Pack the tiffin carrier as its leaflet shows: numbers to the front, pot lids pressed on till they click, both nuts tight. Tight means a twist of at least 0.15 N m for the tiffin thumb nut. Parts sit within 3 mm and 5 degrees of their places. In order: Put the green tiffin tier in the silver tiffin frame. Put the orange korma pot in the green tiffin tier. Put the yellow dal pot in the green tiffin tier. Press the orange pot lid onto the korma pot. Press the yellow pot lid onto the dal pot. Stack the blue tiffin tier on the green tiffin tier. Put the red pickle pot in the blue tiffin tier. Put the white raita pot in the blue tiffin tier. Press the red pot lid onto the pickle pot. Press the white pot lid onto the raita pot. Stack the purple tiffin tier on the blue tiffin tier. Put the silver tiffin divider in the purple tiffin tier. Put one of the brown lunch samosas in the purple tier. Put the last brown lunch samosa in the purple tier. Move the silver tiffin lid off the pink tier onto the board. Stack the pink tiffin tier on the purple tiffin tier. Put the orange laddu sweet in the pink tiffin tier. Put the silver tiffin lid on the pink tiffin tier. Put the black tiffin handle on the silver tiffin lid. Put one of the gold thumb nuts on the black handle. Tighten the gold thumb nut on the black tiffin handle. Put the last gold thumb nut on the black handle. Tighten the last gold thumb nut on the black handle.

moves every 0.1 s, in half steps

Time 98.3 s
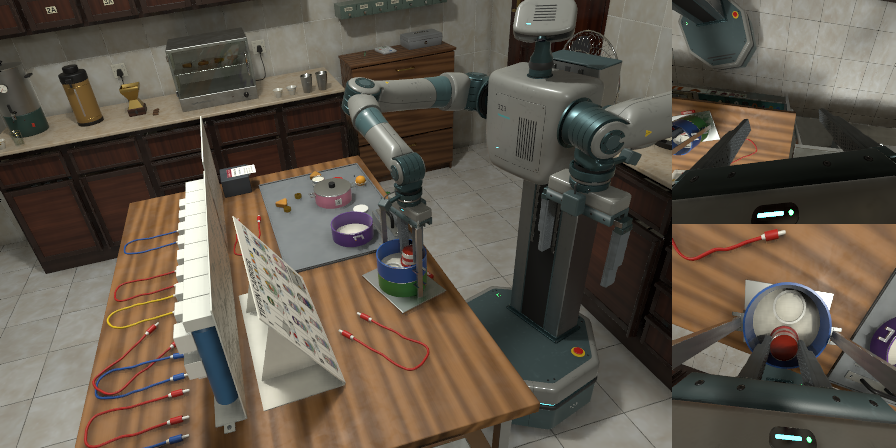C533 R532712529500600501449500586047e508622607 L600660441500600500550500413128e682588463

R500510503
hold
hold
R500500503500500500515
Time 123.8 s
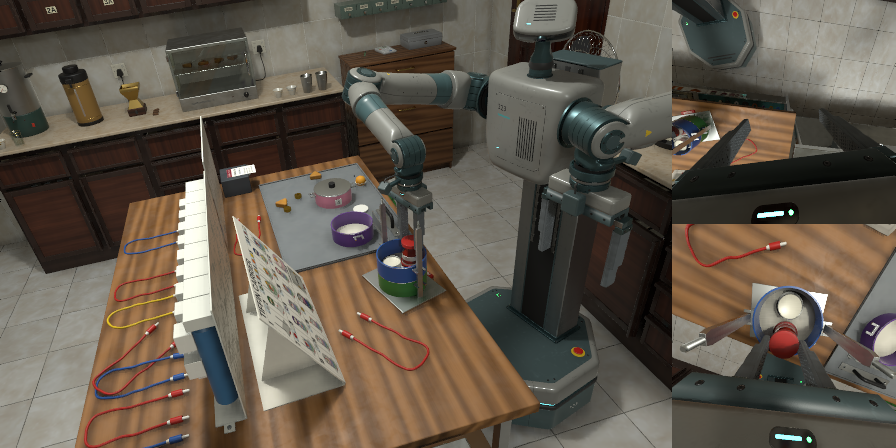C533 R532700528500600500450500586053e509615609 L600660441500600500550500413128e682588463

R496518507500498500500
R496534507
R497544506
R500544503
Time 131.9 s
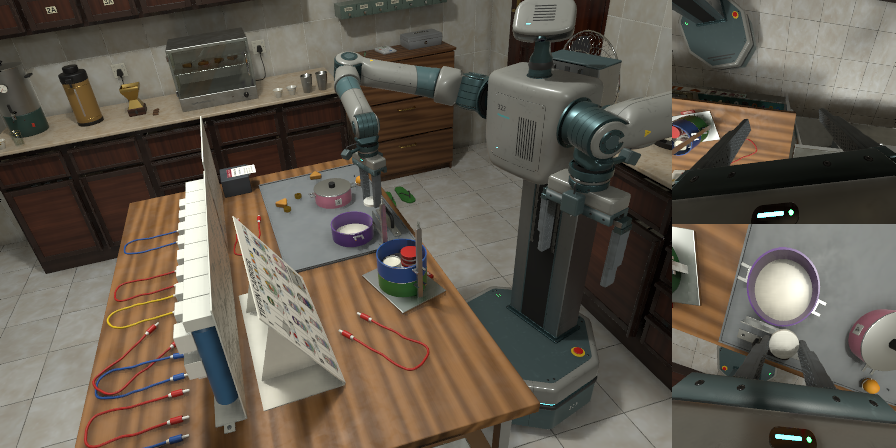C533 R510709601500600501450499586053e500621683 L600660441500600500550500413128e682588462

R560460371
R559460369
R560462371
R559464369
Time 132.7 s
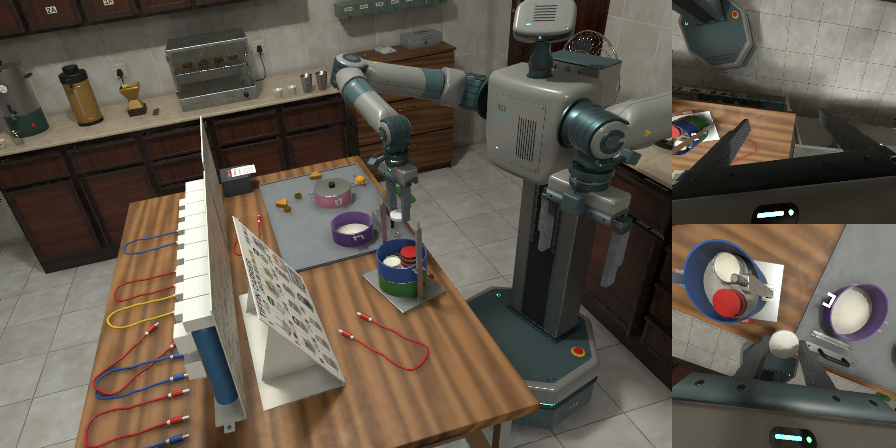C533 R529698559500600501450499586053e501611636 L600660441500600500550500413128e682588463

R549486364
R533492363
R495496371
R455500384
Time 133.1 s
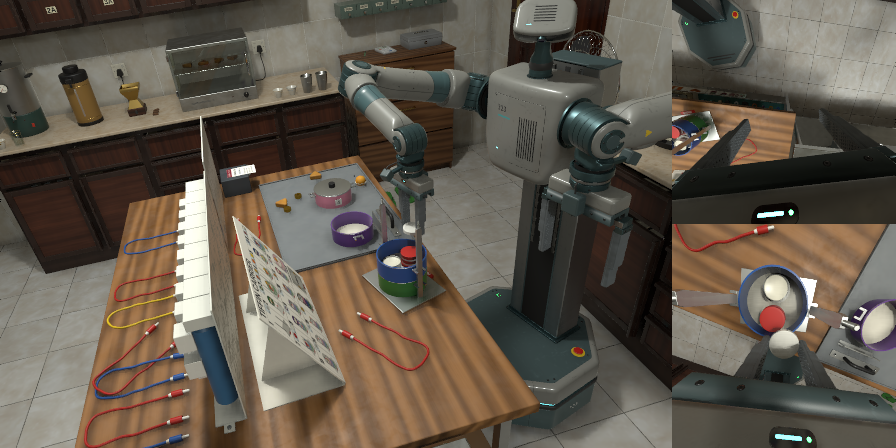C533 R535697536501600501450499586053e507612615 L600660441500600500550500413128e682588463

R420504405
R406508426
R420514452
R443520471
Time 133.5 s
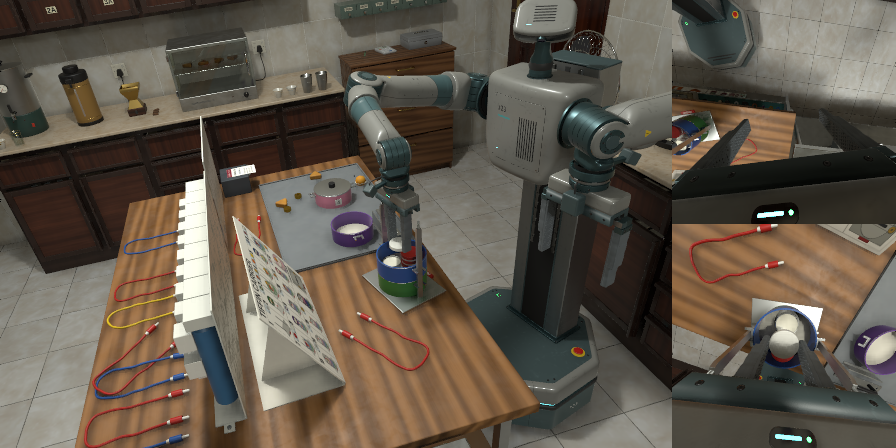C533 R522698522501600501450500587053e510618606 L600660441500600500550500413128e682588463

R469516488
R486510497
hold
hold
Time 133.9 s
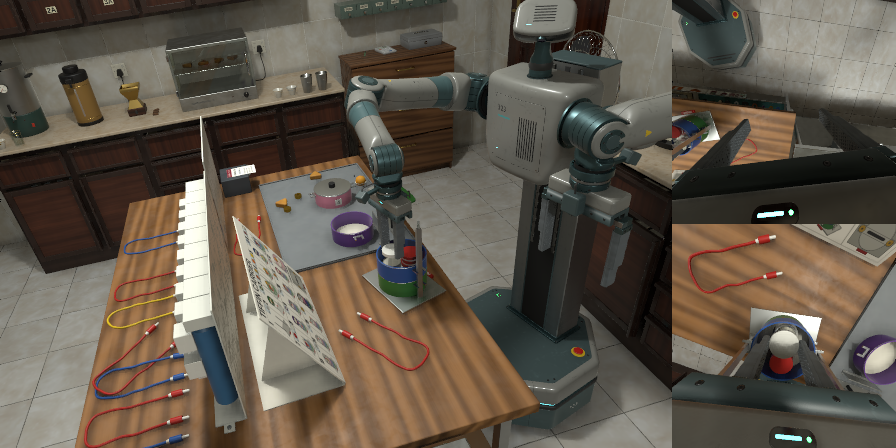C533 R518700520500600500450500586053e510620605 L600660441500600500550500413128e683588463

hold
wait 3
R500498506
hold
hold
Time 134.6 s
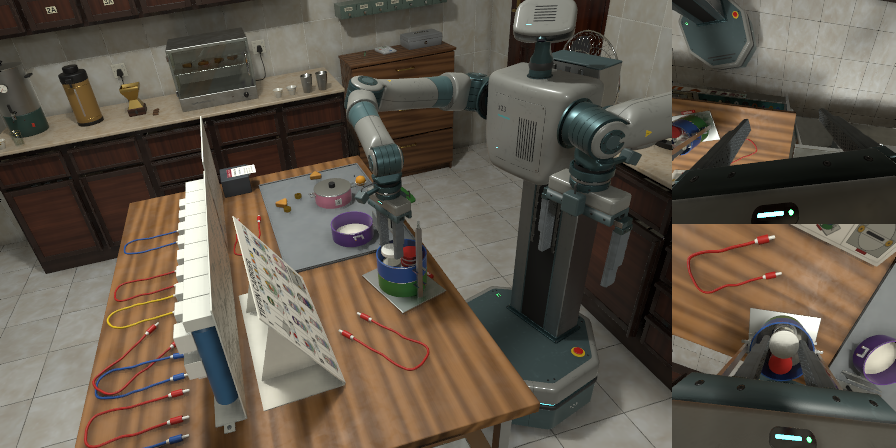C533 R518701521500600500450500586053e510620605 L600660441500600500550500413128e683588463

hold
hold
R501510501
R499522501500498500500
R499536501
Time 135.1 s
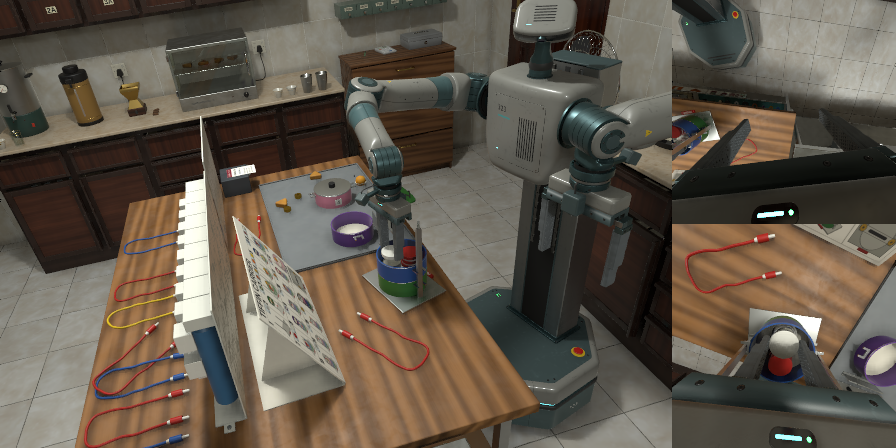C533 R518703520500600500449500586053e510621605 L600660441500600500550500413128e683588463

R500544503
R500542503
R501532504
R501518504
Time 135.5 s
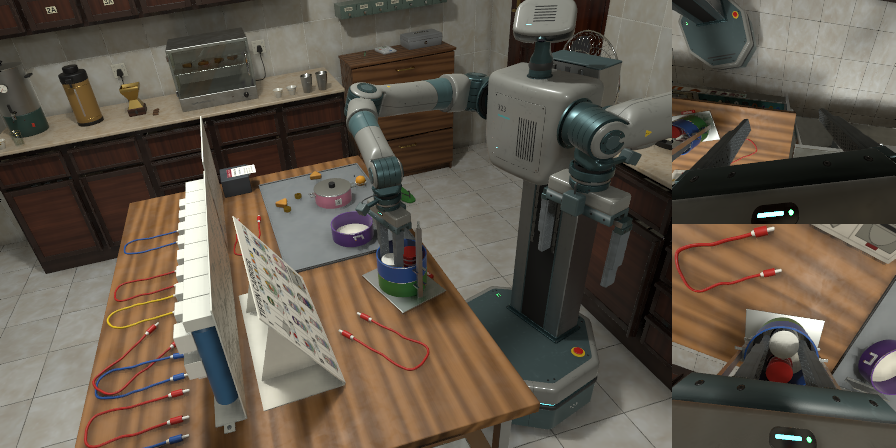C533 R518709520500600500449500586053e510625604 L600660441500600500550500413128e683588463

hold
R501502501
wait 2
R500510503
R500516503
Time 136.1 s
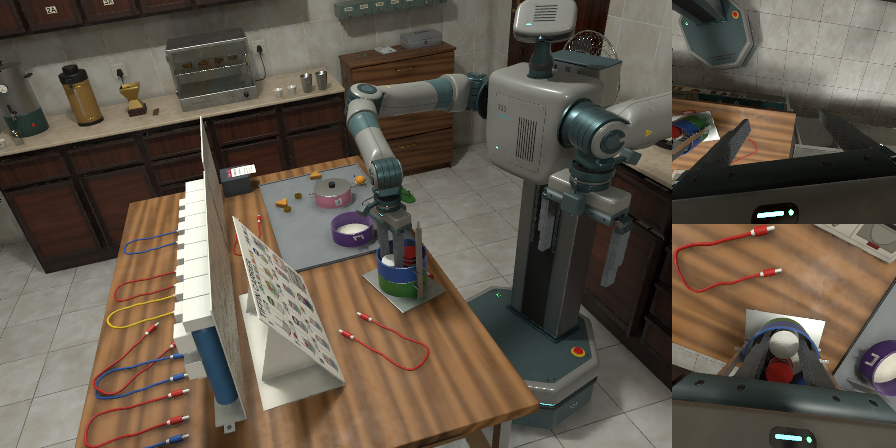C533 R518710520500600500449500586053e510625604 L600660441500600500550500413128e682588463

R500524503
R500528503
R500530503
R500526503
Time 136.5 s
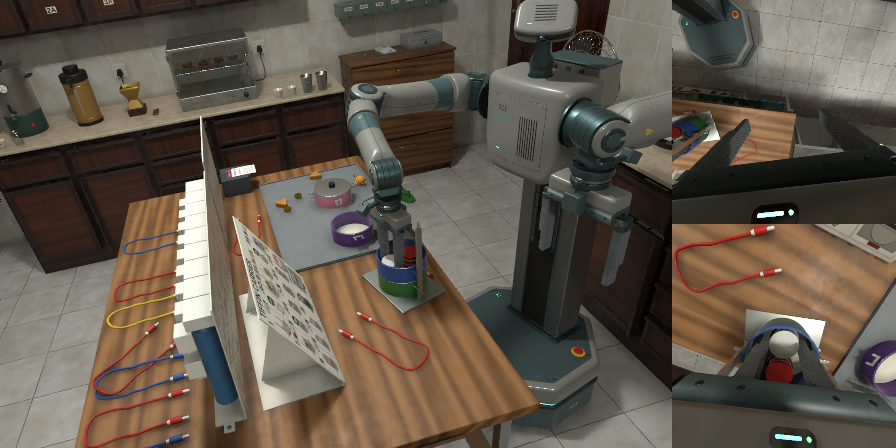C533 R518710521500600500449500586053e510626604 L600660441500600500550500413128e682588463

R500520503
R500512503
R500506503e503498494
R500500503
hold
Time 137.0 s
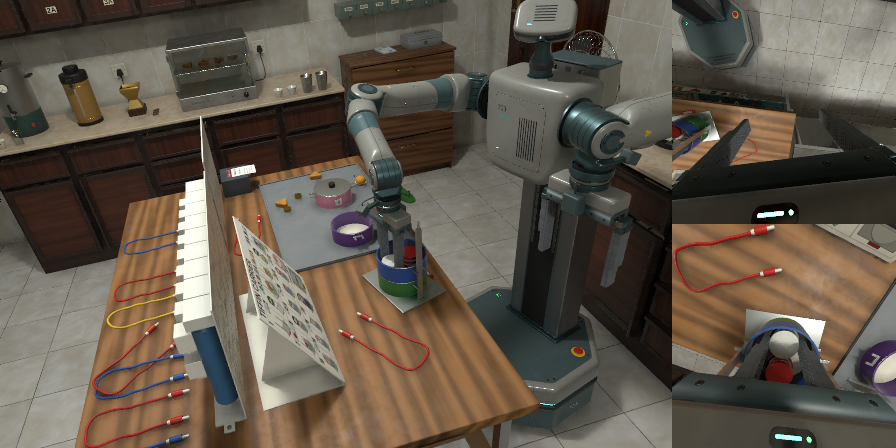C533 R518710520501600500449500586053e510625604 L600660441500600500550500413128e682588463

hold
hold
R501500504500500500510
R501500504500500500507
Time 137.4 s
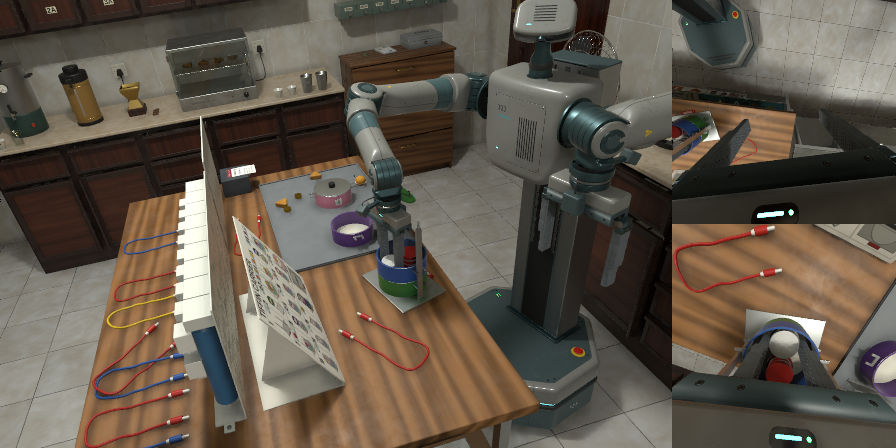C533 R518710520500600500449500586063e510625604 L600660441500600500550500413128e682588463

hold
hold
R500492503
R500470503
R497446506499498501500
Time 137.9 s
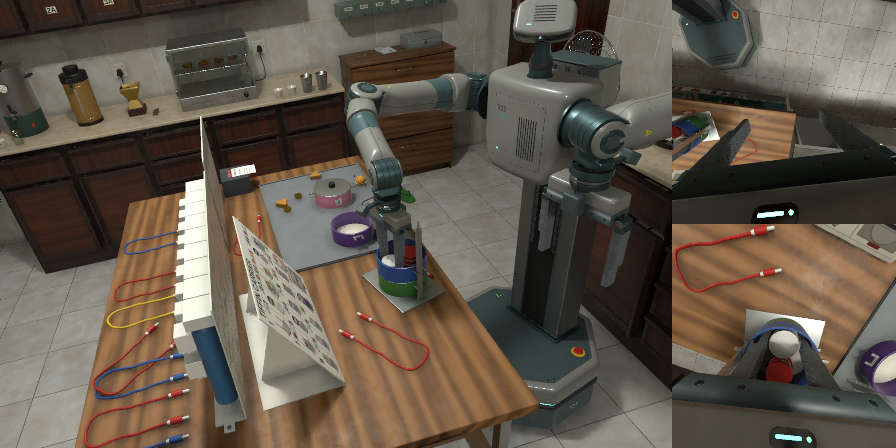C533 R518709520501600500449500586060e510624604 L600660441500600500550500413128e683588463

R478438520499486501500
R455444537500474500500
R433462551500462500500
R420480561500456500500
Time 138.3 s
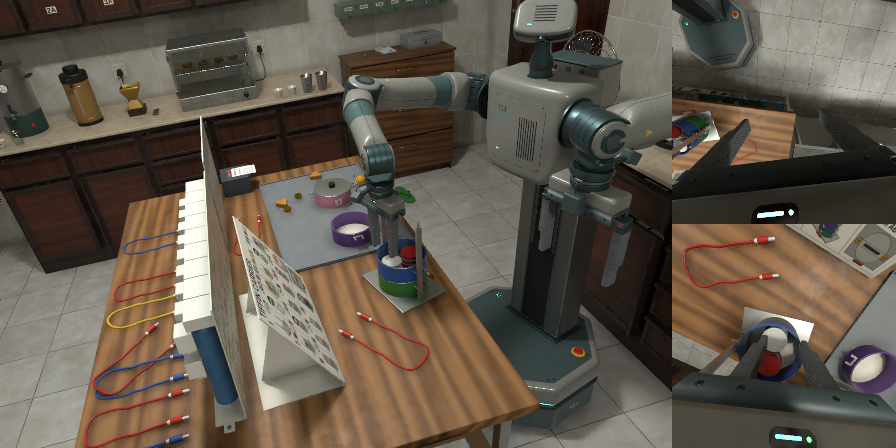C533 R512700525500600500440500580060e508620609 L600660441500600500550500413128e683588463

R416492565500454500500
R414498566500452500500
R416498565500452500500
R416498565500452500500
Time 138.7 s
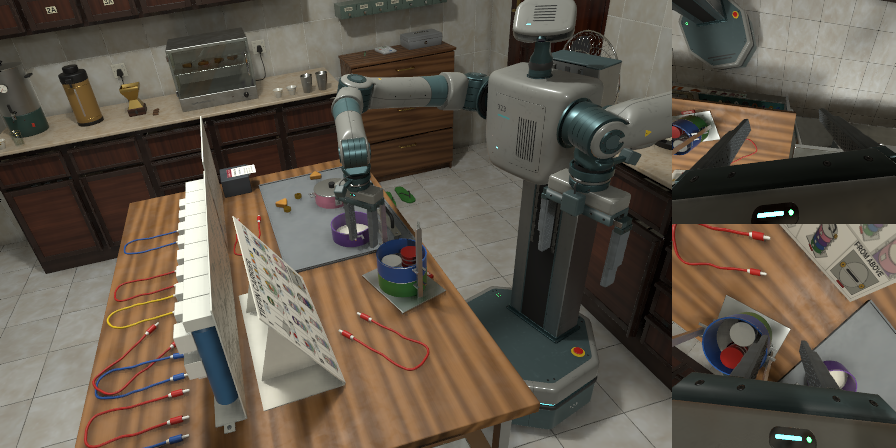C533 R500700533500600500423500564060e503622620 L600660441500600500550500413128e683588463

R416500565500452500500
R414504566500452500500
R414508566500452500500
R414510566500452500500
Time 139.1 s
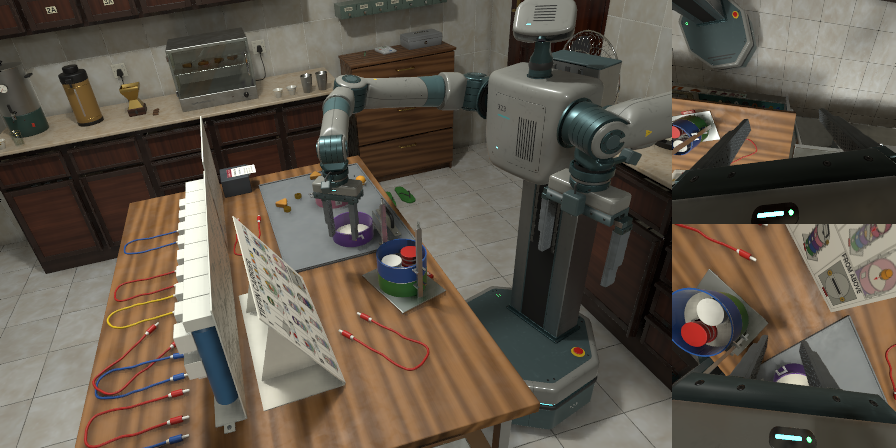C533 R484700544501600500407501538060e500625628 L600660441500600500550500413128e683588463

R416512565500450500500
R421512568500450503500
R439514581500452503500e488508560
R465514598500452503500e486506582
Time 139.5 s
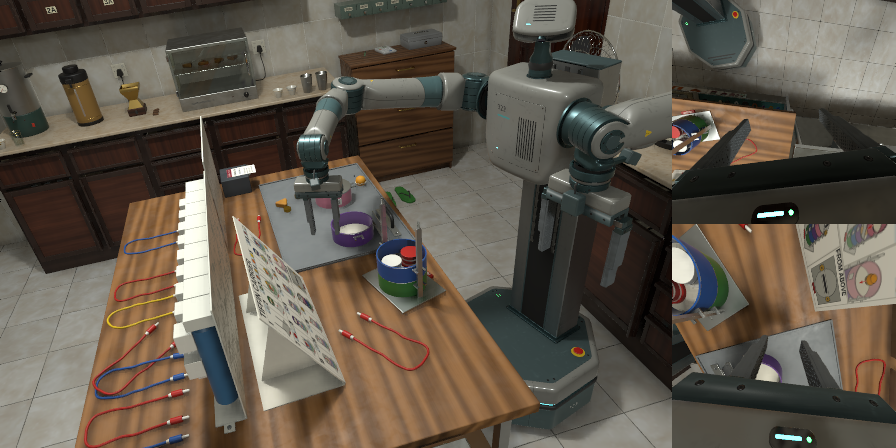C533 R473702553501600500401501515060e497628636 L600660441500600500550500413128e683588463

R493514616500454500500e486506606
R515516628500454500500e490508624
R524518625500458500500
R527520614500462500500
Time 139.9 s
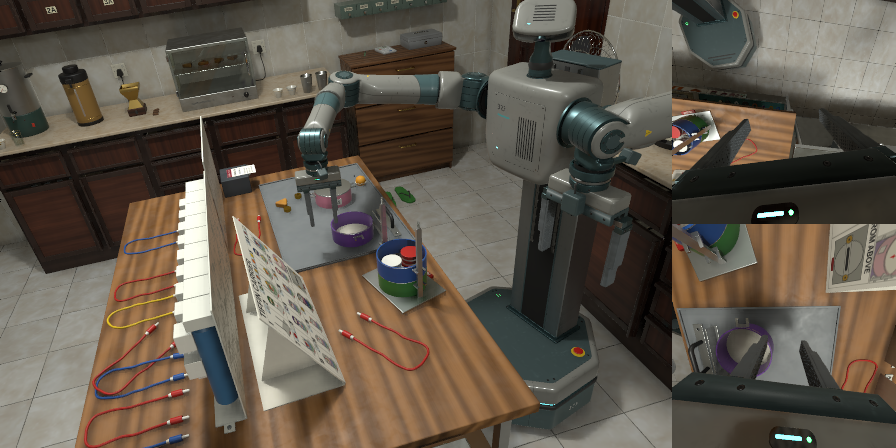C533 R471705571500600500401500489060e495628656 L600660441500600500550500413128e683588463

R521524584501472499500
R514528553
R508522526501492499500
hold
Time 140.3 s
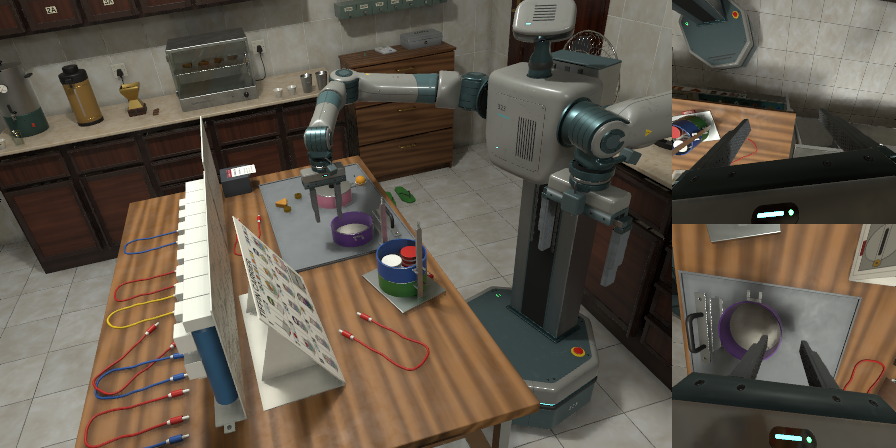C533 R474709584500600500403500474060e496630666 L600660441500600500550500413128e683588462

hold
R503500503
hold
hold
R504518504500502500460
